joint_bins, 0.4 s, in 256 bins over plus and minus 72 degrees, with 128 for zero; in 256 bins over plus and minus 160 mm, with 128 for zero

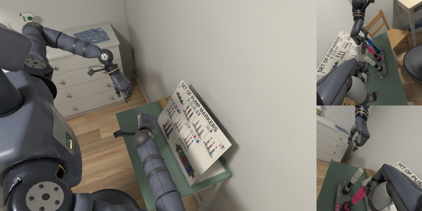R joints 53 25 -88 113 23 -40 44, 400 121 180, 9 33 -94, 49 81 33, 0, tips 21 44 80, 18 45 124, 6 43 74, -10 40 66, -22 38 59. L joints 59 91 -84 119 113 -43 -61, 362 329 202, 0 0 -100, -34 94 0, 29, tips 15 -16 124, 15 -77 125, 7 -43 74, -10 -40 66, -21 -39 60. Torso joints 822. Camera 243 -423 929, 26 63 -73, 91 -41 -3

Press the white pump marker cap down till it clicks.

132 120 128 124 130 124 130 0 128 128 128 128 131 129 128 128 128 128 128 128 128 128 128 128 127 128 127 129 128 127 77 128 128 128 128 128 128 128 128 128 128 128 128 128 128 128 129
